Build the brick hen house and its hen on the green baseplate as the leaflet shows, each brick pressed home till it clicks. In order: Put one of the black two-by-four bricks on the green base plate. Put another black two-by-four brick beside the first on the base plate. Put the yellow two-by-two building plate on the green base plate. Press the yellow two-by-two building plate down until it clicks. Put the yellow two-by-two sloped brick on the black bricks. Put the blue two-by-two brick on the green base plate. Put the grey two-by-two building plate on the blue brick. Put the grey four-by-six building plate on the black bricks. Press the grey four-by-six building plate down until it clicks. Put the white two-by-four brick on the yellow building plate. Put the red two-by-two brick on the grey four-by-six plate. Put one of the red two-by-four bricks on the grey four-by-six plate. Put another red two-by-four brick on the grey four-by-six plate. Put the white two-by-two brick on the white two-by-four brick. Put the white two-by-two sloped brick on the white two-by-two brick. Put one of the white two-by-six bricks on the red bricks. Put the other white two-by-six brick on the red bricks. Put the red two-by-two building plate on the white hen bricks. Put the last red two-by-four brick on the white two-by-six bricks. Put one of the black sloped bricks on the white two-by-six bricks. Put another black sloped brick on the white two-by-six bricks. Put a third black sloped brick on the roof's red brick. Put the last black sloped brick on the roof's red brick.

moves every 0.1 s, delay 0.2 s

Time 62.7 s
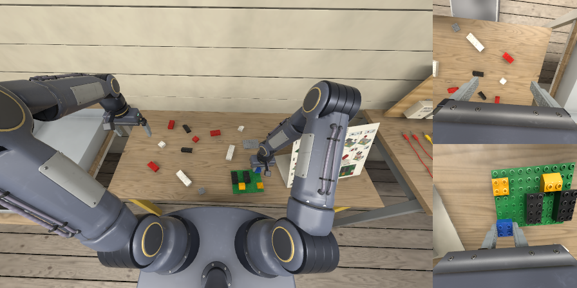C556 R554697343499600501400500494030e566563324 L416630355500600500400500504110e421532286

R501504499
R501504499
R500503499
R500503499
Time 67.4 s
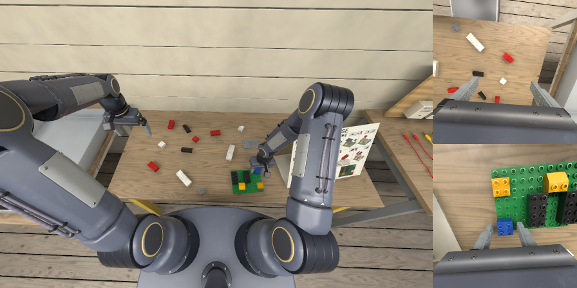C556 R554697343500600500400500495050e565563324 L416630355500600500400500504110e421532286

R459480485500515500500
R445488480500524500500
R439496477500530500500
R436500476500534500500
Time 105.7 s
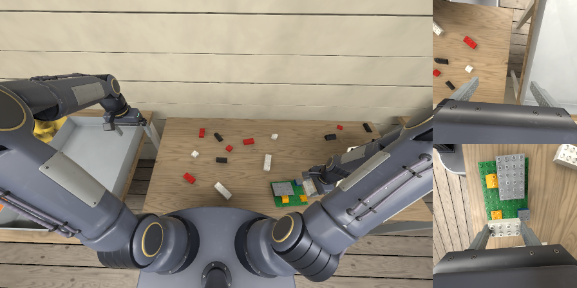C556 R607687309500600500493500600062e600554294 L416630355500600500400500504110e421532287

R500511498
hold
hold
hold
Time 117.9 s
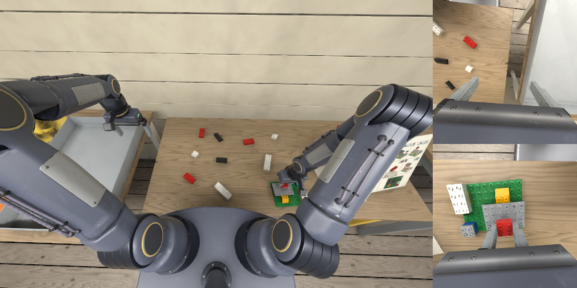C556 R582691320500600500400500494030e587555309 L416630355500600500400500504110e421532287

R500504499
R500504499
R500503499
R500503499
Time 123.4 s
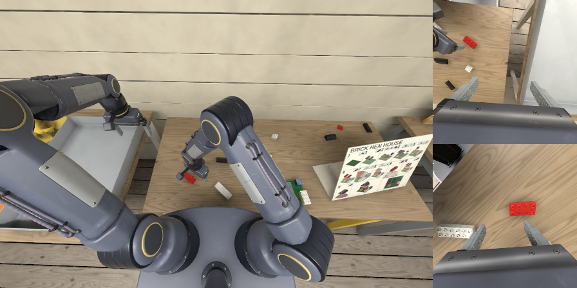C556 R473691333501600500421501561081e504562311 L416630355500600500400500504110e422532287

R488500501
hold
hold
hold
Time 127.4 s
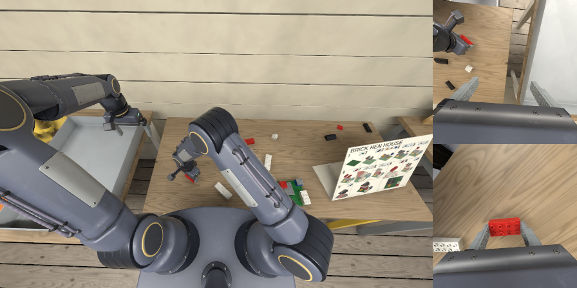C556 R471693333500600501423500564062e500566310 L416630355500600500400500504110e422532287

R564487490500514500500
R564490490500516500500
R563492490500516500500
R565492489500517500500
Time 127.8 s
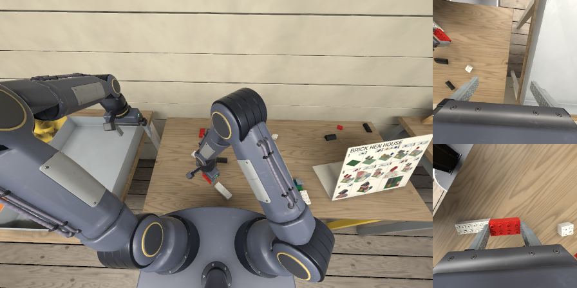C556 R495688329500600501437499577062e513555311 L416630355500600500400500504110e421532287

R564492490500517499500
R564492490500516499500
R564492490500516500500
R565492489500517500500
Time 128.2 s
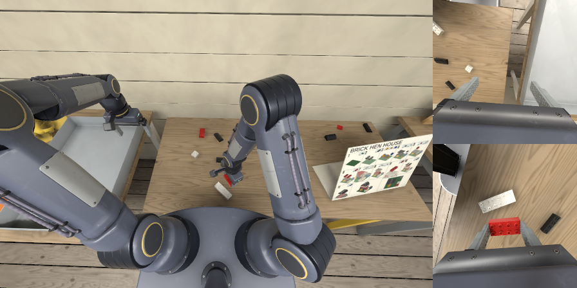C556 R522685325500600501457499590062e529549312 L416630355500600500400500504110e421532287

R564493490500516500500
R564493490499516499500
R563495490500515499500
R563497489500513500500
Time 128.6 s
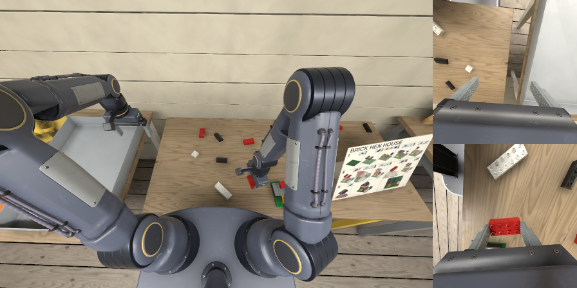C556 R548682321500600500480500598062e550545312 L416630355500600500400500504110e421532287

R556503491500509500500
R547509493500505499500
R528514495500502499500
R510515497
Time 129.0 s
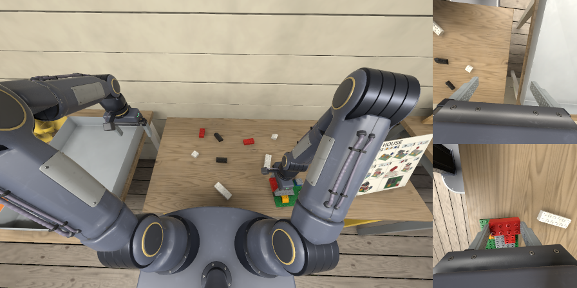C556 R572683317500600500494500600062e571546308 L416630355500600500400500504110e421532287

R501510499
R500504500
hold
hold
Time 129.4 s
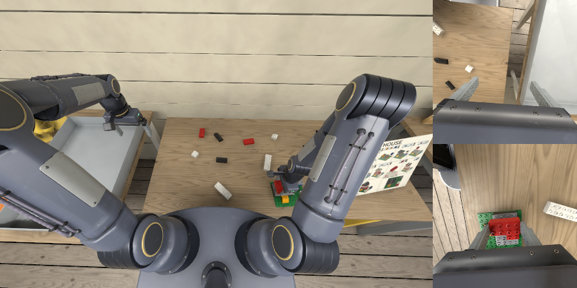C556 R575687316500600500494500600062e574550312 L416630355500600500400500504110e421532287

hold
hold
R499499499
hold
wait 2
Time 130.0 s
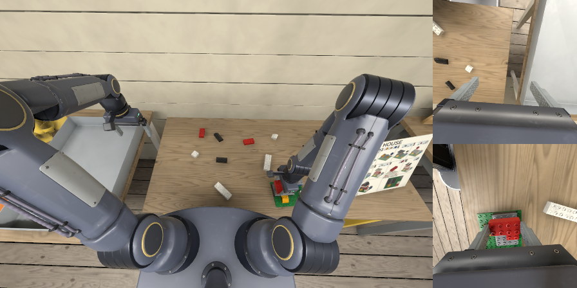C556 R574687316500600500494500600062e574550312 L416630355500600500400500504110e421532287

R499501500
R498503500
R498505500
R500507499
R501508499
R502508499
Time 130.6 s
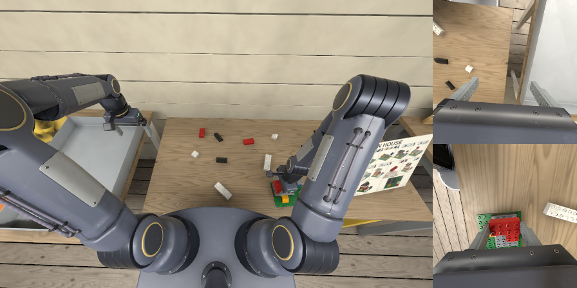C556 R574688316500600500494500600062e573552313 L416630355500600500400500504110e421532287

R501506500
R501504500
R500503499
R500503498
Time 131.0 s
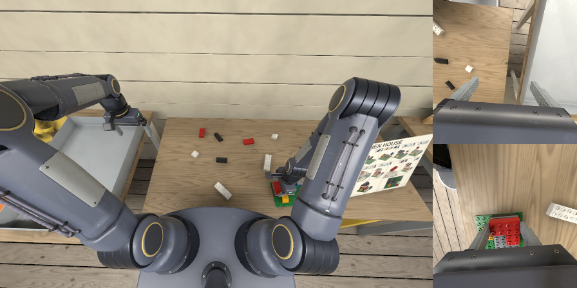C556 R574692316500600500494500600062e574555316 L416630355500600500400500504110e421532287

hold
hold
R500499499
R500496499
R500495498
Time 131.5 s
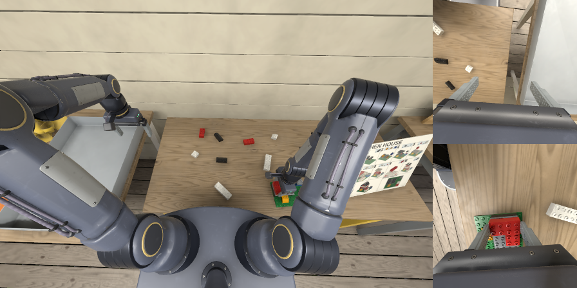C556 R574692317500600500494500600062e575555316 L416630355500600500400500504110e421532287

R500497498
R500500499
R500502500
R500503500
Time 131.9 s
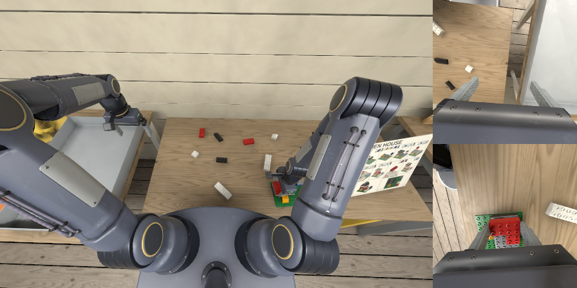C556 R574691316500600500494500600062e574554315 L416630355500600500400500504110e421532287

R501503499
R501503499
R500503499
hold
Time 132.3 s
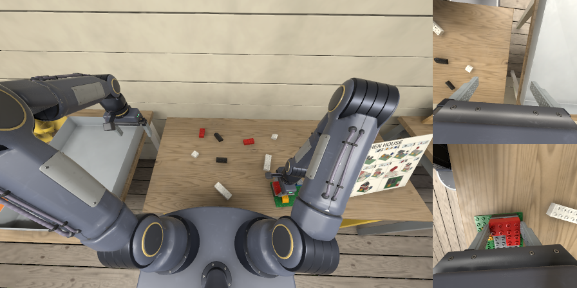C556 R575692316500600500494500600062e575556316 L416630355500600500400500504110e421532287

hold
R500507499
R500512499
R500514499
R500513499
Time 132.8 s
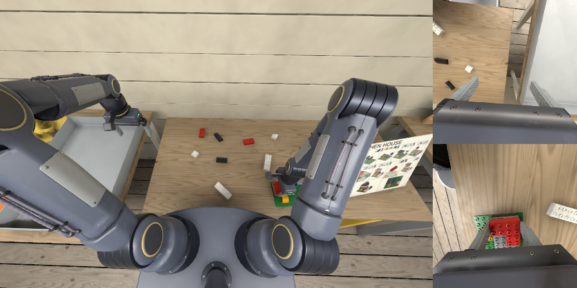C556 R575693317500600500494500600062e575557317 L416630355500600500400500504110e421532287

hold
R500512499
R500507499
R500502499
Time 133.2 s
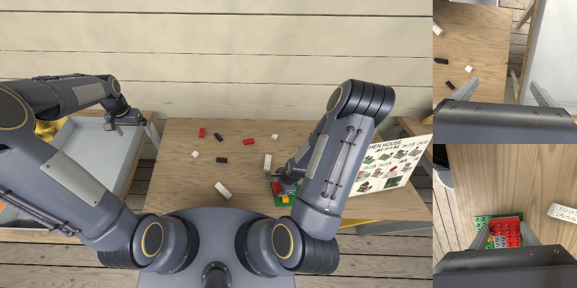C556 R575693317500600500494500600062e575557318 L416630355500600500400500504110e421533288

R500501499
hold
hold
hold
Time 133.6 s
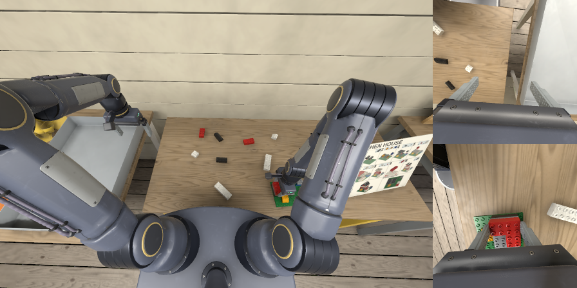C556 R575693316500600500494500600062e575556317 L416630355500600500400500504110e421532287

R500501499500500500511
hold
hold
hold
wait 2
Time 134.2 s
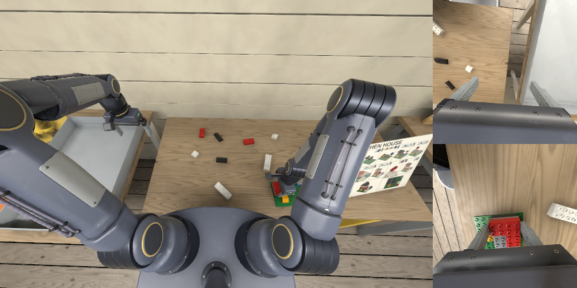C556 R575694316500600500494500600073e575557317 L416630355500600500400500504110e421532287

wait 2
R500491499500500500509
R499481501
R496475510500497500500
R492476523500492500500e493481483
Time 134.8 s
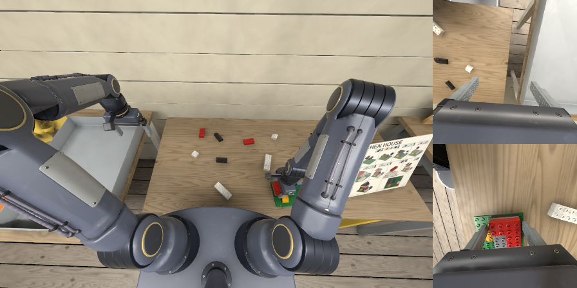C556 R575691316500600500494500600074e574553314 L416630355500600500400500504110e421532287

R486485541500479500500e494492494
R481495555500466500500e496506508
R478503562500456500500e499517518
R478506563500451500500e504524521
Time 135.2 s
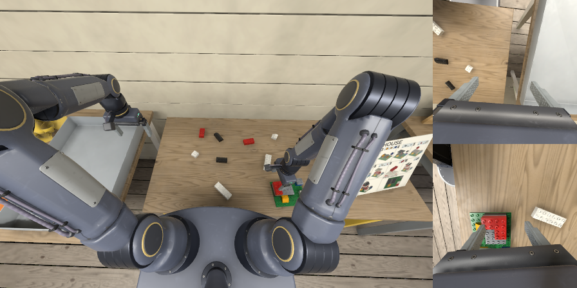C556 R570683329500600500473500596082e571549312 L416630355500600500400500504110e421532287

R479508563500450500500e507530523
R479509563500451500500e507534524
R478509563501450501500e505539525
R478509562501451501500e502542524
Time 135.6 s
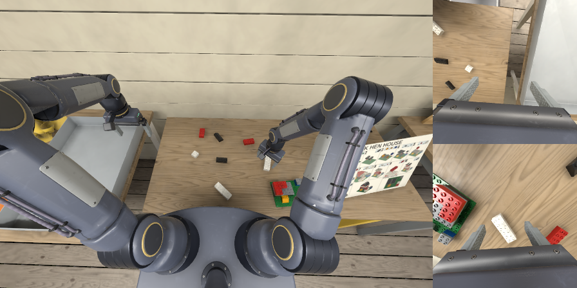C556 R563686353500600500422501563082e573557318 L416630355500600500400500504110e421532287

R479509561501457500500
R482508555501468500500
R486506543501481500500
R491503528501492500500
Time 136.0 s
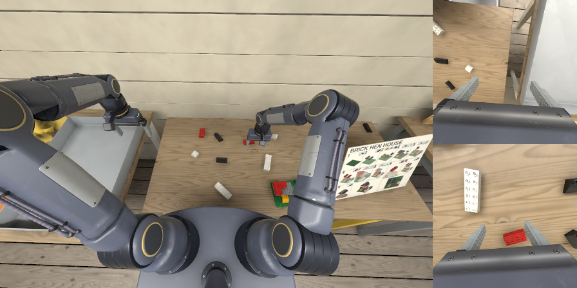C556 R553690382500600499400500494082e572579330 L416630355500600500400500504110e421532286

R495501513501498500500
hold
hold
R501499499
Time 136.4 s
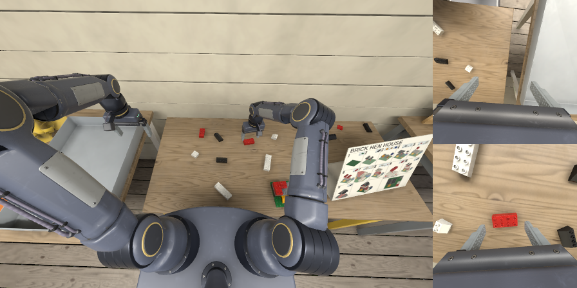C556 R550692393500600500402500482082e569585333 L416630355500600500400500504110e421532286

hold
hold
hold
R501499499
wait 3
R500506499
